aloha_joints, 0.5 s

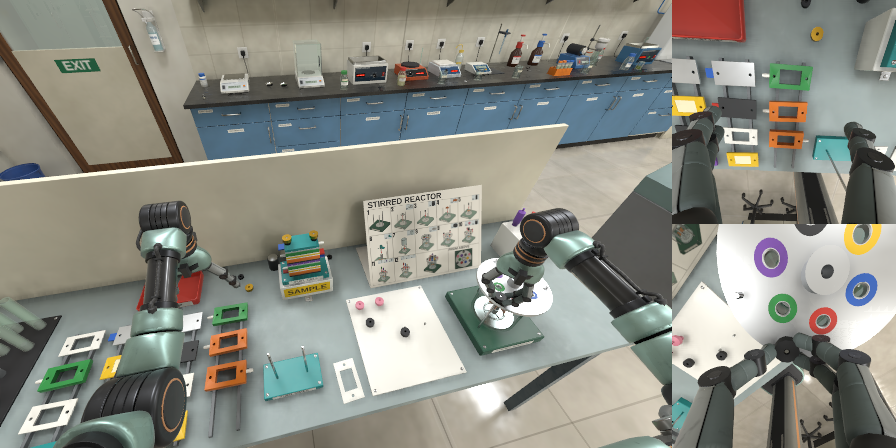R joints 4 57 95 58 -97 134, 432 -510 190, 0 1 -100, -64 -77 0, 16, tips 0 -16 145, 12 18 146, -12 16 146. L joints 39 -2 73 -2 -112 91, 603 217 203, 0 0 -100, 0 -100 0, 126, tips 0 75 145, 12 -74 147, -12 -74 147. Torso joints 813. Base. Head -12 42. Camera 135 -20 795, 72 -16 -67, -21 -98 0
[0.685, -0.042, 1.272, -0.033, -1.951, 1.585, 1.00, 0.000, 0.075, 0.145, 0.012, -0.074, 0.147, -0.012, -0.074, 0.147, 0.075, 0.995, 1.653, 1.006, -1.687, 2.338, 0.13, 0.000, -0.016, 0.145, 0.012, 0.018, 0.146, -0.012, 0.016, 0.146, 0.813, 0.000, 0.000, 0.000, -0.216, 0.737]

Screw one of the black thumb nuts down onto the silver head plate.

[0.685, -0.042, 1.272, -0.033, -1.951, 1.585, 1.00, 0.000, 0.075, 0.145, 0.012, -0.074, 0.147, -0.012, -0.074, 0.147, 0.074, 1.000, 1.654, 1.012, -1.681, 2.470, 0.20, 0.000, -0.021, 0.145, 0.012, 0.023, 0.147, -0.012, 0.021, 0.146, 0.813, 0.000, 0.000, 0.000, -0.216, 0.737]
